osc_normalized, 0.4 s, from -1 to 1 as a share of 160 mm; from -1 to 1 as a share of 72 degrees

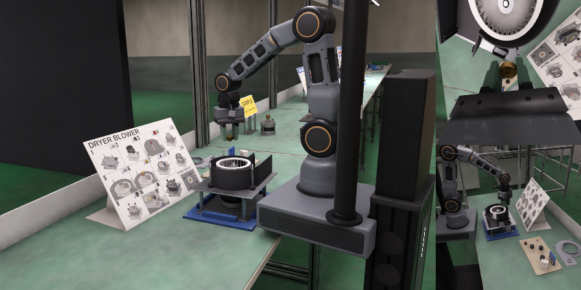R 401 1 230, 1 0 -100, 63 78 0, 29. Base. Camera -334 1054 550, 58 -77 -26, -81 -59 -3

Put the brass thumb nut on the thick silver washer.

[-0.293, 0.314, -0.100, 0.001, 0.000, 0.412, 1.00, 0.000, 0.000, 0.000]
